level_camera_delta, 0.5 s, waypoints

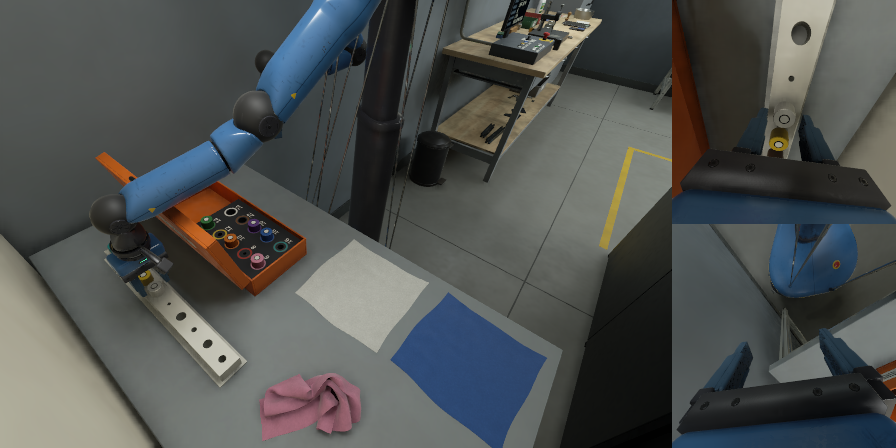R -206 569 1099, 0 100 0, 43 0 -90, 94. L -400 632 452, -7 100 5, -64 0 -77, 45. Base. Camera 701, 3 69 73, 100 -4 0

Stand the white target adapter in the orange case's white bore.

R500500500 L500515500 B500500500
